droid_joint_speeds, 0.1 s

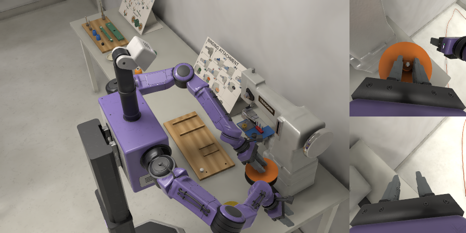R joints 102 75 44 112 14 64 83, 512 -444 136, 53 -36 -77, -56 -83 0, 41. L joints 97 -7 68 80 49 46 50, 509 -234 241, 46 -51 -72, -74 -67 0, 27. Torso joints 827. Base. Camera -204 -1096 1627, 26 67 -70, 91 -42 -6

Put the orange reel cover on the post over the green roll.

[0.00, 0.00, 0.00, 0.00, 0.00, 0.00, 0.00, 0.56, -0.04, -0.03, -0.02, -0.04, -0.03, -0.02, 0.02, 1.00, 0.000, 0.000, 0.000, 0.00]
